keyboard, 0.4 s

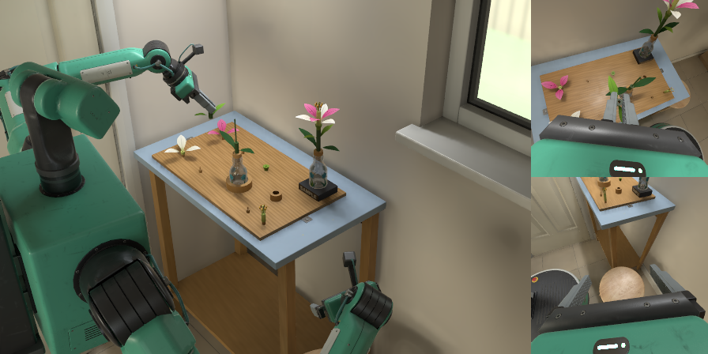R 124 1116 1177, -19 62 76, 92 -16 35, 110. L -185 962 1786, 61 79 9, 15 0 -99, 10. Base. Camera 1209, -2 56 83, 100 3 0

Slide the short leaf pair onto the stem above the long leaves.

L> d22 r23 s21 x10
